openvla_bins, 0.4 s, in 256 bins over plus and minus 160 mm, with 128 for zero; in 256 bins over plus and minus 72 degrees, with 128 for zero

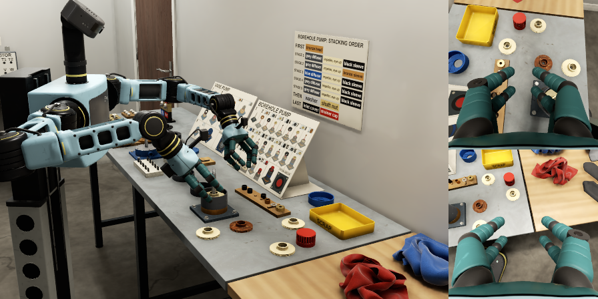R -38 93 1254, 61 68 41, 29 29 -91, 56, tips 19 -36 131, 19 36 131, -19 36 131, -19 -36 131. L 68 44 1647, 34 90 -28, -84 16 -53, 27, tips 19 22 131, 19 -21 131, -19 -21 131, -19 22 131. Base. Camera 708, 0 -95 -30

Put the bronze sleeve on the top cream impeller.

128 128 128 128 128 128 130 128 128 128 128 128 128 128 128 128 128 128 128 171 173 155 128 125 127 63 128 128 128 128 128 128 128 128 128 128 128 128 128 128 128
